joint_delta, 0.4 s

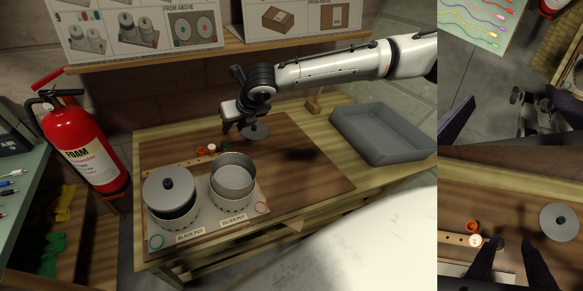R joints 107 56 -119 113 66 -61 71, 538 -281 914, 46 -5 -88, -11 -99 0, 42. L joints 145 69 -111 106 -62 113 -115, 350 360 1158, 0 0 -100, 42 -91 0, 128. Torso joints 360. Base. Head -26 47. Camera 142 -35 1329, 61 -30 -73, -44 -90 0

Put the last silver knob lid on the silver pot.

R463535475358537604344500 B500500500
